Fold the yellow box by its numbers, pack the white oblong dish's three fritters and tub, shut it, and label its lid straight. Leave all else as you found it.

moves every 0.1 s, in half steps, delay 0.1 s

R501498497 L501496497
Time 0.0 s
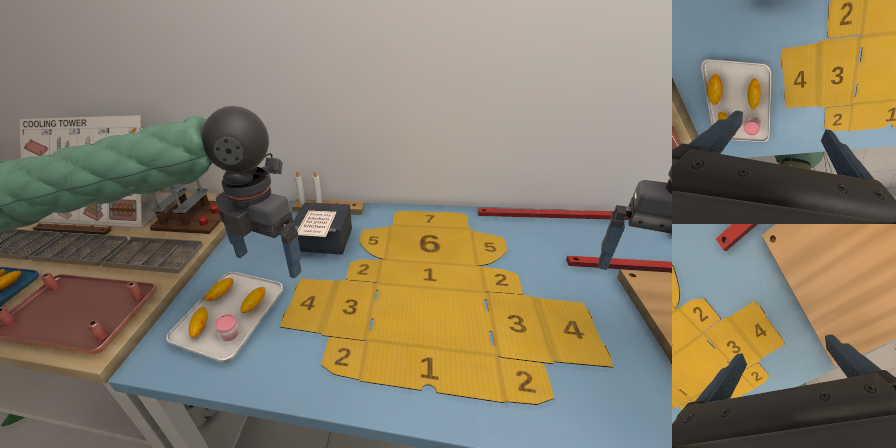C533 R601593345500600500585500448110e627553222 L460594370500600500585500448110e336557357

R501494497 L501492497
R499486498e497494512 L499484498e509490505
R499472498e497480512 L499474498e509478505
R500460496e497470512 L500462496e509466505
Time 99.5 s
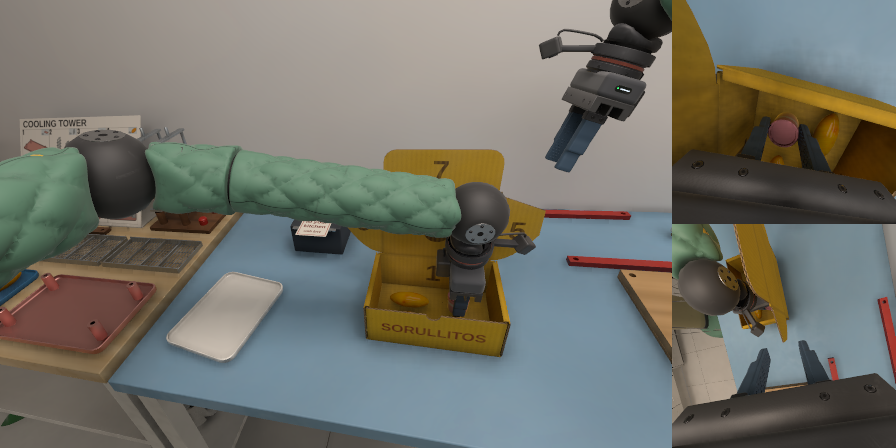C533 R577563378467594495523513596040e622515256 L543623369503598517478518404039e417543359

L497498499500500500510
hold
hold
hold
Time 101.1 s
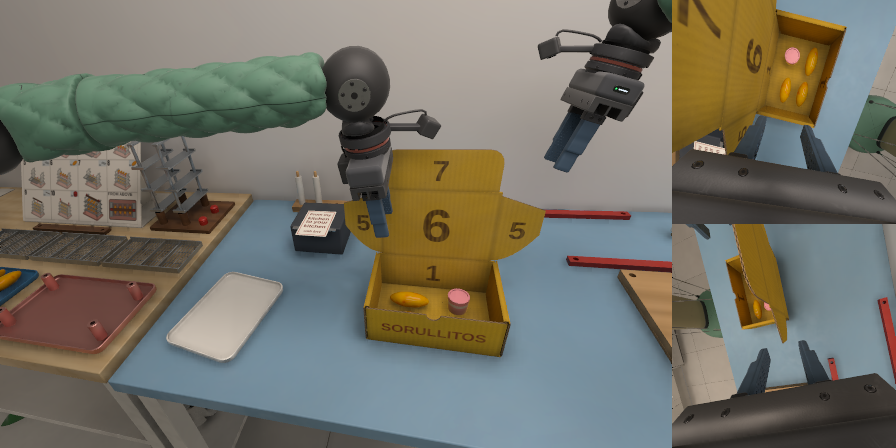C533 R577562379467594495523513596040e622515256 L505574373519598502478506403049e368525361

R497502497 L421420554480502483500
R489514494506498498500e497510508 L451446580486500487500
R480532489512498497500e504512498 L485490591492500492500
R481542486514498498500 L510536565
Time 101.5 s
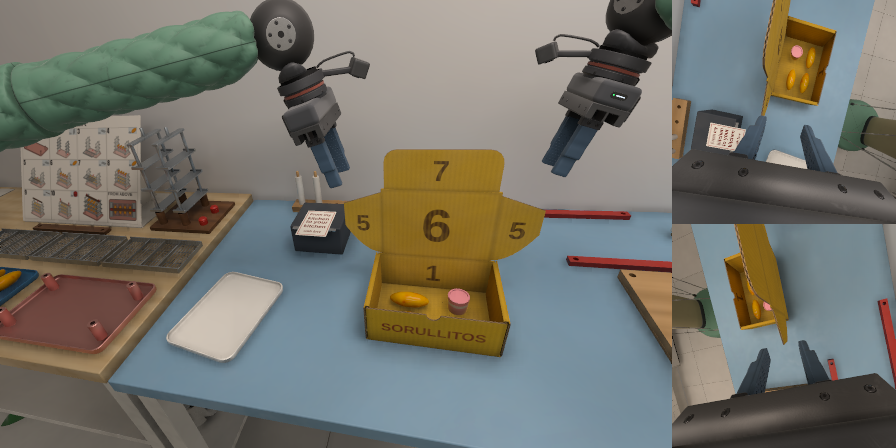C533 R575567377468595499522509597040e623516254 L494564389529595491477498403049e358526359

R485540485512498497500 L520562526
R487522490508498499500 L515546504
L502516499
hold
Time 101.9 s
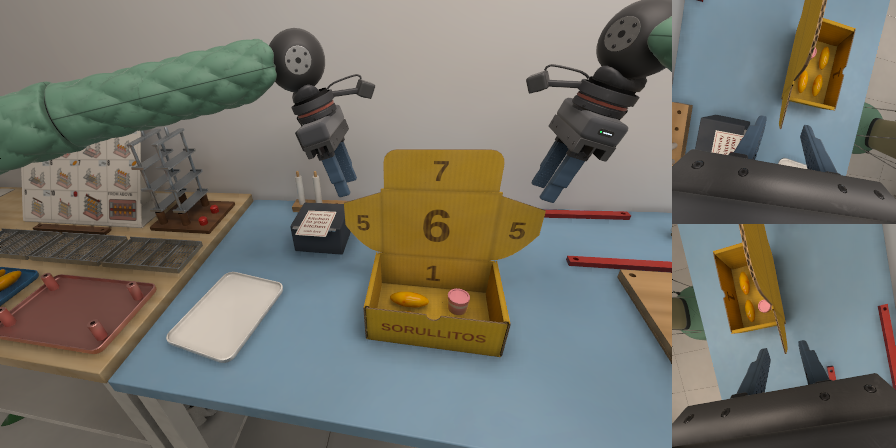C533 R573573376469595504521502598040e625519251 L497573393529595491477497403049e360530359

hold
hold
hold
R501496497
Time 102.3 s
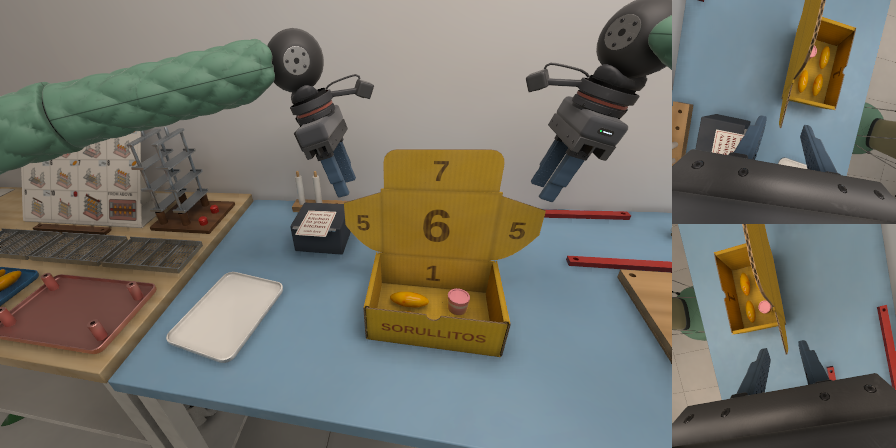C533 R572573376469595504521502598040e625519251 L497573393529595491477498403049e360530359

R500494496 L500498500
L497498499
hold
R497496497
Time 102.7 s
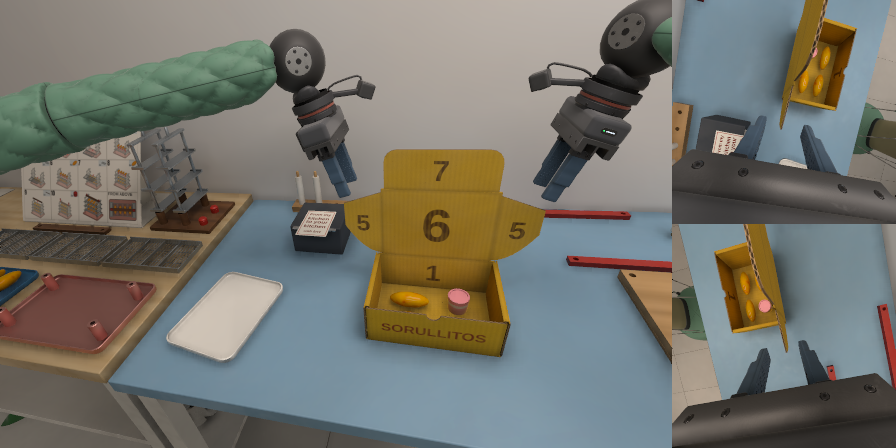C533 R573572375469595504521502598040e626519250 L497573393529595491477498403049e360531359

hold
R497502497500502500500 L499502498
R490520498499510498500 L505520496
R483538496497516499500 L508538494498498501500
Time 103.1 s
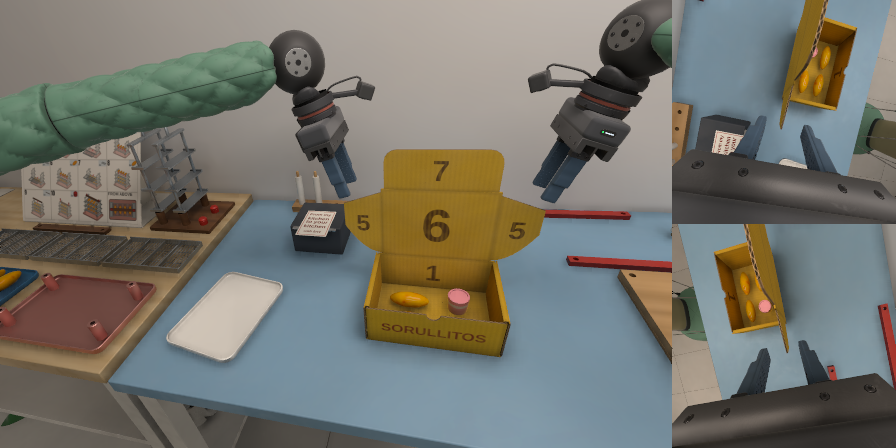C533 R572574375469595505524502597040e626520250 L498575393529595491477498403049e361532359

R481548495498518501500e495520513 L511544495
R482544494500516500500 L509538496499498498500
R487522495500510500500 L505522496500498500500
R494504496
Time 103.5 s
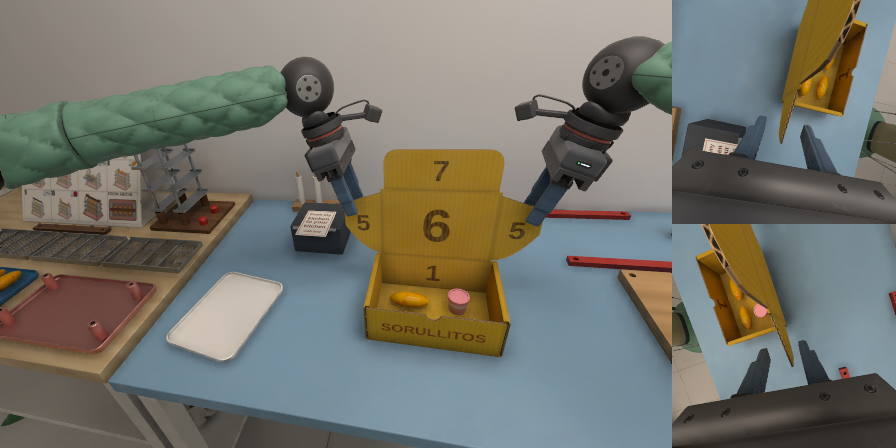C533 R569584375470595507535504594040e626523250 L500584392529595490479496402049e363536359

hold
R497496499
hold
L497498499
R496496500 L495498498
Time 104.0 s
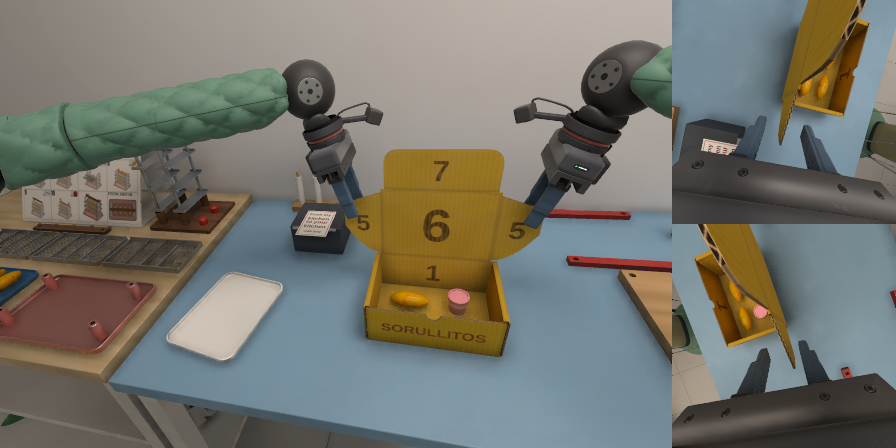C533 R569583375470595508535504594040e626523250 L500583392529595490479496402049e363536359

L495496498
R495494498
hold
hold
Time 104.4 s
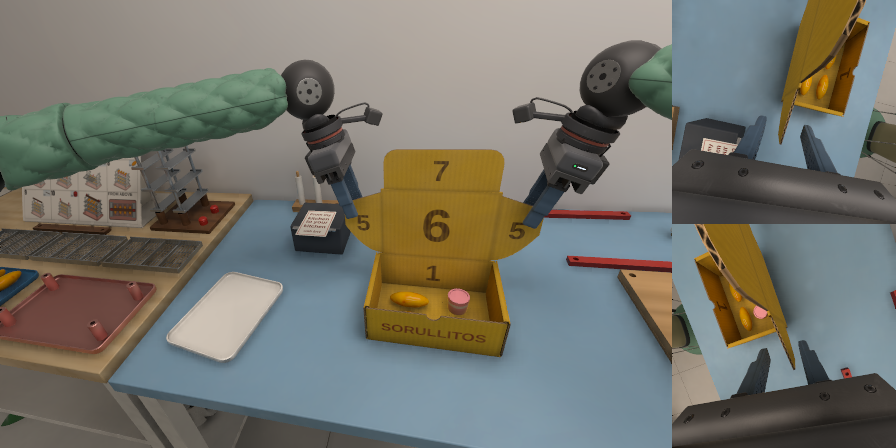C533 R569583375470595508535504594040e626523250 L500583392529595490479496402049e363536359

R499496498499500498460 L497496499499500498460
L497498499499500498460
L497498499500500500460
L497496499500500500477
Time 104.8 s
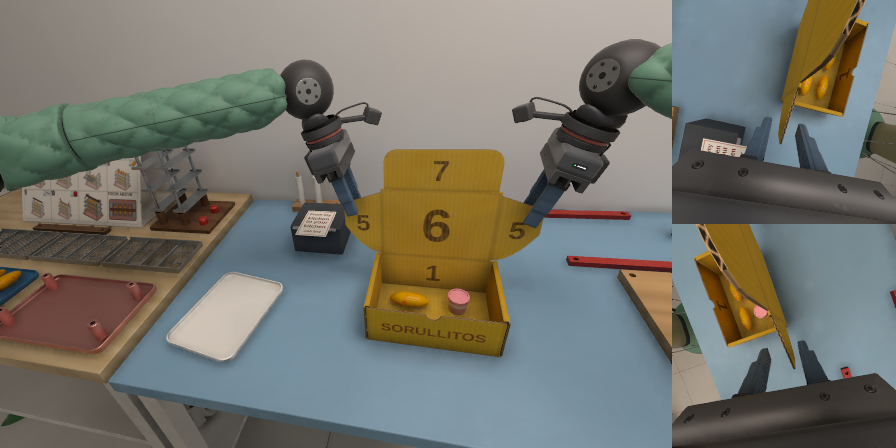C533 R569583375470595507535504594017e626522250 L499583392529595490479496402013e362536359

hold
hold
hold
R494496492502514499500 L496496491502486499500e507498501
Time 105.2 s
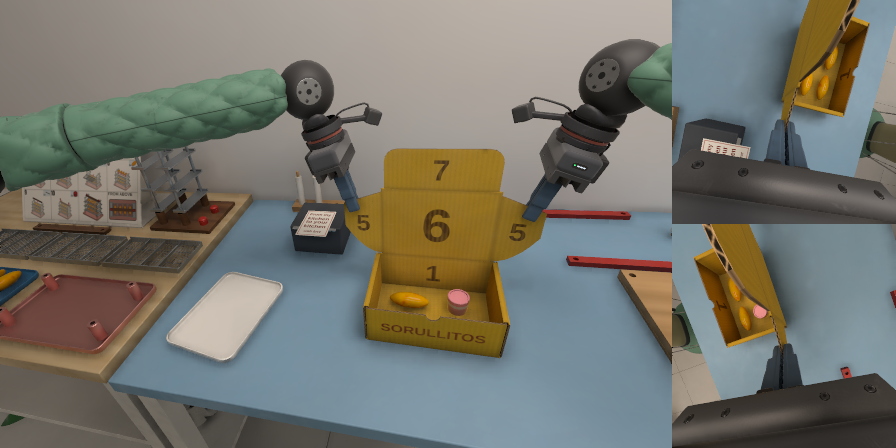C533 R569583375470595507535504594002e626522250 L500583392529595490479496402002e362536359

R488496483504536498500 L496496480504462500500e496490500
R486496478504550498500 L497496473504446500500
R483498477504556498500 L498496470504442500500
R481498480504556500500e505492487 L502496473504442500500
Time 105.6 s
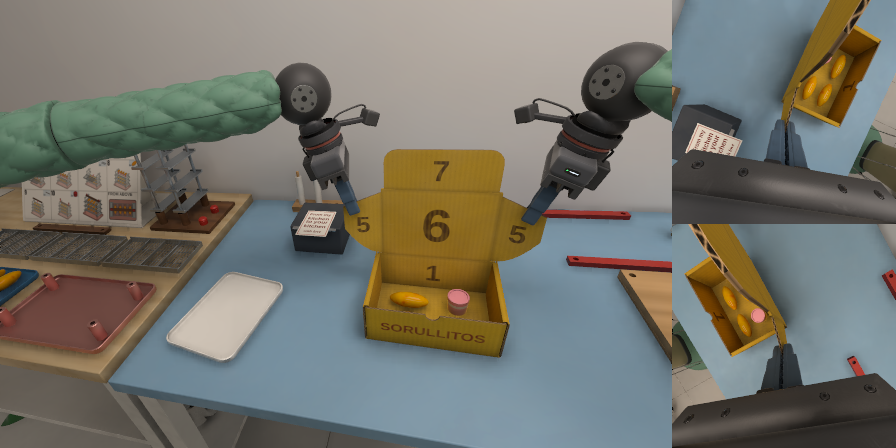C533 R567583371475595517559501581002e629521243 L499583388530595501508499400002e359533359

R481500480504556500500e504490489 L504500474504442498500
R480498483504554498500e501492497 L506500473504442498500
R478500483504554500500e499496503 L507500475504442498500
R477500486503554501500e496500511 L509500476503444497500
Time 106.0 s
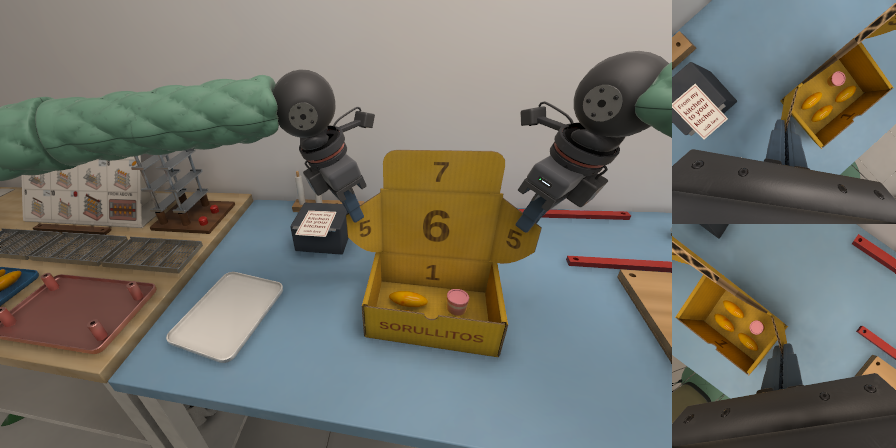C533 R563583367485595529587498550002e630518239 L500583383527595518549502413002e360530359

R477498488503554503500e494500516 L512498477501444497500
R476500491505554502500e492500521 L513500479503442497500
R475500493505554502500e489498526 L515498480503442497500
R476500495505552502500e485498535 L515500485503444497500
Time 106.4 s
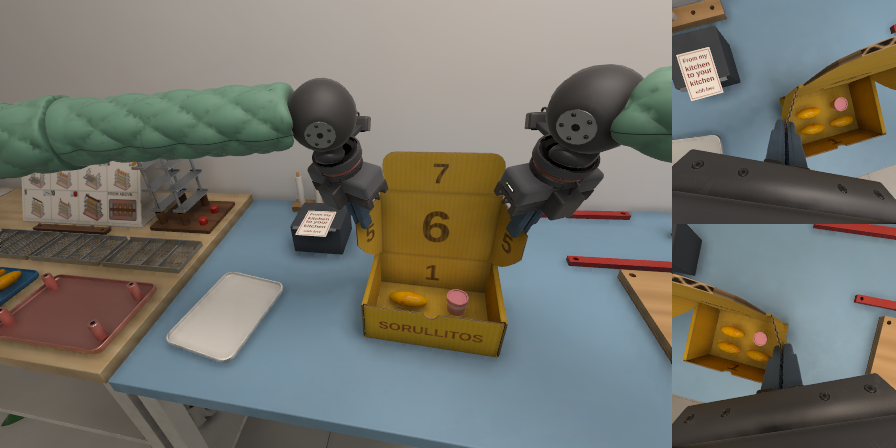C533 R559584365498593536599498511002e629517241 L503584379519593530581502442002e368530361

R474500496505554502500 L516500487502444495500
R475502493510550502500 L515502485506446493500
R478506490518540501500 L513504484510452493500
R484516478532526497500 L507510475524468490500
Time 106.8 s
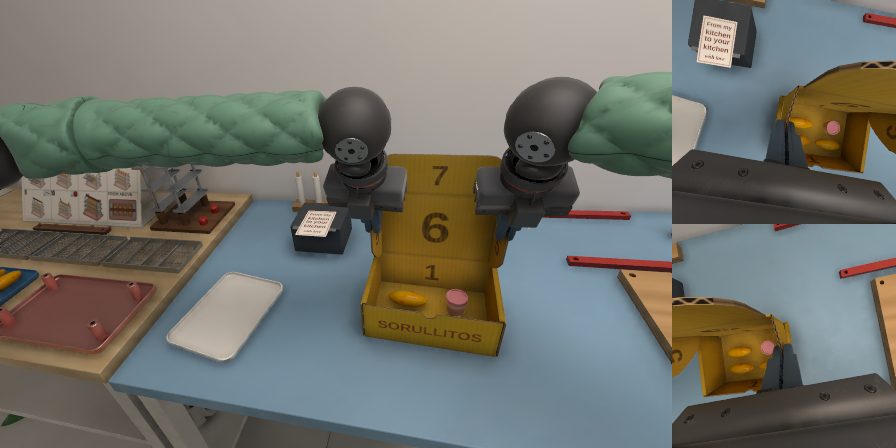C533 R554584364511591540596500474002e628517245 L507585376509591540598500479002e378531362

R488526466544512492500e517540469 L496522465540486487500e516512502
R490536461552504489500e519554459 L489532459551496487500e511516500
R491540465552500489500e515564463 L486536462552498489500e517528499
R492544471552500489500 L489542470554500488500
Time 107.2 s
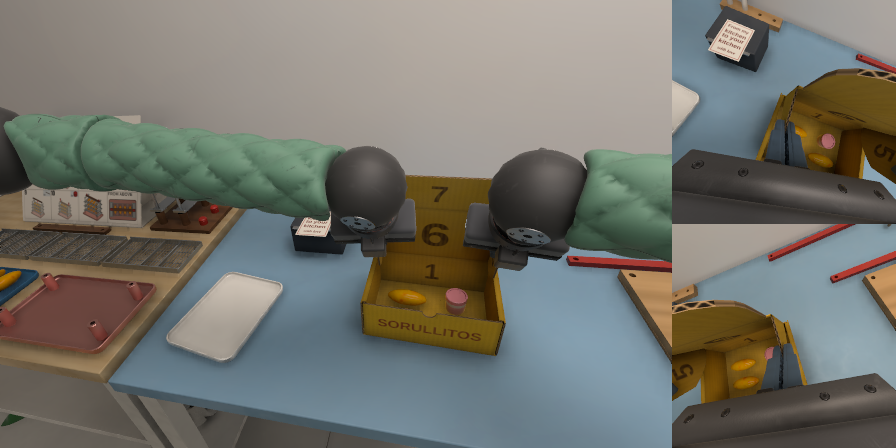C533 R552590358520572567594505467002e632527236 L507590369512573567599495488002e380534362

R493546475552502489500 L490546476555500485500e528540499
R494534481537500491500 L492534482541500489500
R495516489515500496500 L493514490520498496500
hold
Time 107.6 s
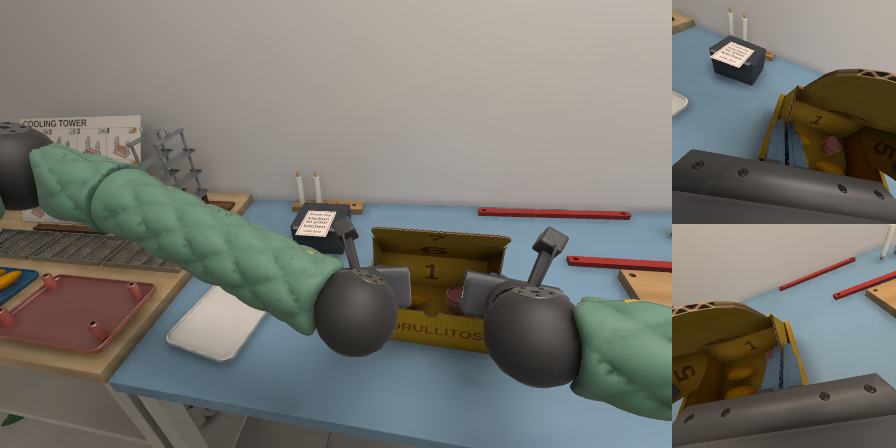C533 R551598354524545586595508469002e633539232 L506598364517546587599492485002e384539362

hold
L497494499502500499540
L498496501502500499540
L498496501502498499540
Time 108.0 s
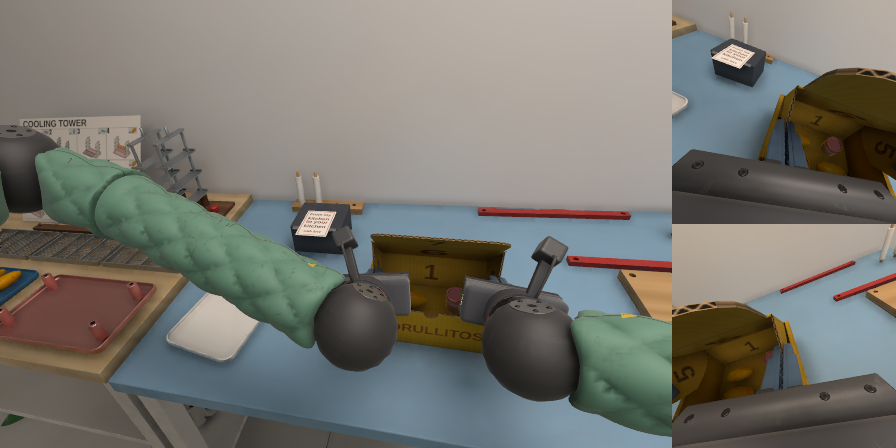C533 R551598353524545586595508469002e633539232 L506599364517546587599492485003e384539362

L497496499501498497540
R499500498 L499496498499500498540
L497498499500500500540
L497498499500500500540
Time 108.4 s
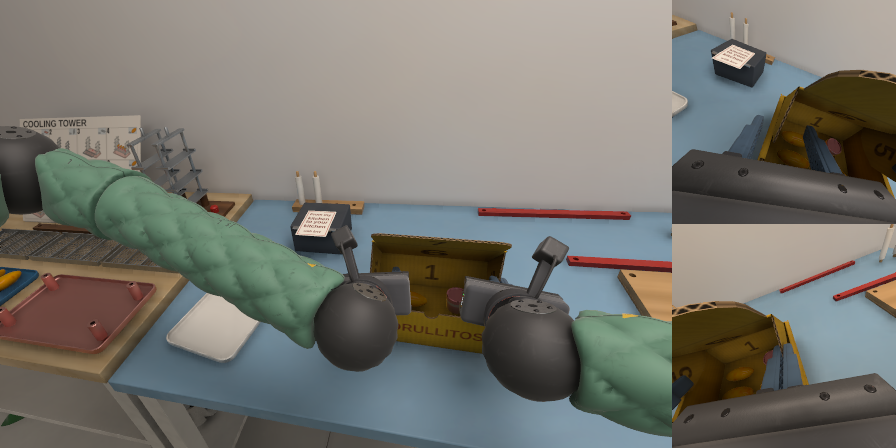C533 R551598353524545586595508469002e633539232 L506598364517546587599491486078e384540362

L499498498500500500523
hold
L492480471501502502500e505490502
L483456431498506505500e503480503
